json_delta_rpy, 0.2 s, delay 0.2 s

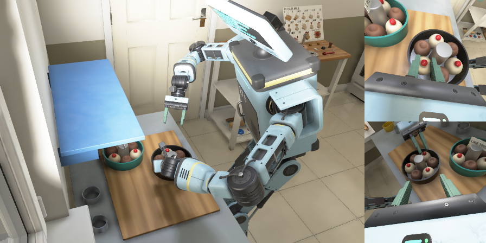R 408 -89 153, 24 78 -58, 96 -30 0, 70. L 472 107 82, 3 -78 -63, -100 -4 0, 25. Base. Camera 611 1079 1052, -16 -78 -60, -99 16 6

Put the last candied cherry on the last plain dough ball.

{"left": {"position": {"x": -2.9, "y": 35.4, "z": 22.5}, "rotation": {"roll": -1.5, "pitch": 0.1, "yaw": 0.6}, "grip": 0.63}}
